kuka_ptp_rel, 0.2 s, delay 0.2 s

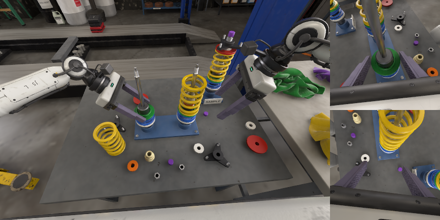R joints 83 65 -79 111 -80 77 -32, 446 -225 919, 9 36 -93, 97 -23 1, 102. L joints 69 43 -77 90 -66 63 -63, 476 60 865, -9 -70 -71, -99 13 0, 83. Torso joints 321. Base. Head -3 52. Camera 145 -5 1283, 61 -4 -79, -6 -100 0

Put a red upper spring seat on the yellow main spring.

R: PTP_REL {A1 -2.84, A2 3.40, A3 -0.77, A4 -1.93, A5 -0.57, A6 -0.32, A7 -9.86}
L: GRIP(73.9)
